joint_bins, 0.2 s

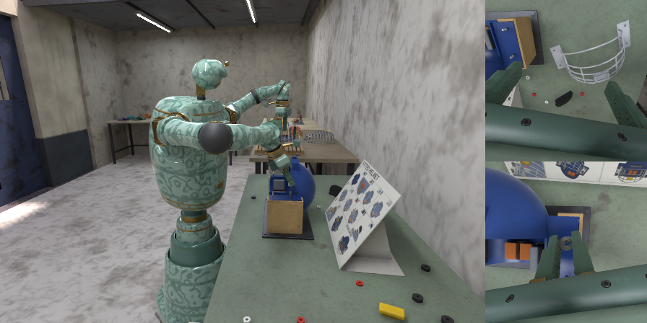R joints 102 35 -98 118 -136 81 36, 489 -70 980, 39 22 -89, 49 -87 0, 16. L joints 161 72 -132 125 154 -118 88, 354 338 1115, 0 0 -100, 0 100 0, 110. Torso joints 308. Base. Camera 689 -1061 1327, -36 90 -26, 93 37 -2

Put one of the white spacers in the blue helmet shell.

123 127 126 127 123 125 130 0 128 128 128 128 128 128 128 255 128 128 128 128
